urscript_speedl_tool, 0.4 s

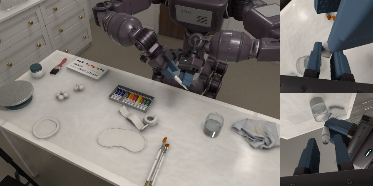R 131 577 720, 64 75 -16, 43 -17 88, 28. L 188 627 714, -29 70 -66, -41 52 74, 19. Camera 849, 0 69 72, 100 0 0

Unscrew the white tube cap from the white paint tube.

speedl(in_tool([0.001, 0.001, 0.006, 0.00, -0.02, 0.21]), a=5) # right
rq_move(180) # right
speedl(in_tool([0.000, 0.000, 0.000, 0.00, 0.00, 0.00]), a=5) # left
rq_move(214) # left
